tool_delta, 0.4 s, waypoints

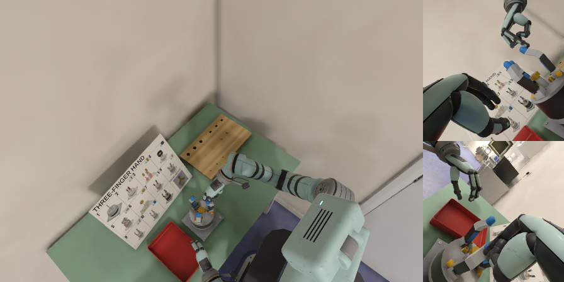R -18 1082 400, -14 98 -10, -81 -18 -56, 0, tips 18 37 68, 15 39 104, 5 37 62. L -71 1131 229, -36 72 60, 37 70 -61, 24, tips 13 -21 104, 18 -58 105, 4 -58 105. Base. Camera 2086, -1 85 53, 100 1 0

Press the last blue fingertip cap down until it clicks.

R501494499500500500500t500500500i500501501m500500500 L500500500500500500499t500500500i500500501m500500500 B500500500
